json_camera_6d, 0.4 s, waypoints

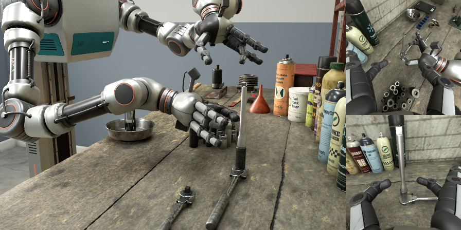R 138 16 783, 91 30 -29, -36 22 -91, 54, tips 0 -35 134, 23 99 132, 0 36 137, -23 101 131. L 131 -142 872, 14 82 -56, -98 4 -18, 69, tips 0 44 145, 23 -100 132, 0 -43 147, -23 -103 129. Base. Camera 342, 0 -97 -26
{"right": {"position": [0.138, 0.016, 0.783], "rotation": [0.207, -0.928, -0.310, -0.358, 0.223, -0.907], "gripper": 0.054, "thumb": [0.000, -0.035, 0.134], "index": [0.023, 0.099, 0.132], "middle": [0.000, 0.036, 0.137], "ring": [-0.023, 0.101, 0.131]}, "left": {"position": [0.131, -0.142, 0.872], "rotation": [0.119, -0.577, -0.808, -0.984, 0.044, -0.175], "gripper": 0.069, "thumb": [0.000, 0.044, 0.145], "index": [0.023, -0.100, 0.132], "middle": [0.000, -0.043, 0.147], "ring": [-0.023, -0.103, 0.129]}, "base": [0.000, 0.000, 0.000]}

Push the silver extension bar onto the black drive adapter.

{"right": {"position": [0.092, -0.026, 0.790], "rotation": [0.350, -0.877, -0.330, -0.306, 0.226, -0.925], "gripper": 0.068, "thumb": [0.000, -0.044, 0.144], "index": [0.023, 0.101, 0.130], "middle": [0.000, 0.043, 0.145], "ring": [-0.023, 0.103, 0.129]}, "left": {"position": [0.131, -0.142, 0.872], "rotation": [0.119, -0.576, -0.808, -0.983, 0.044, -0.176], "gripper": 0.070, "thumb": [0.000, 0.044, 0.145], "index": [0.023, -0.103, 0.128], "middle": [0.000, -0.043, 0.147], "ring": [-0.023, -0.103, 0.129]}, "base": [0.000, 0.000, 0.000]}
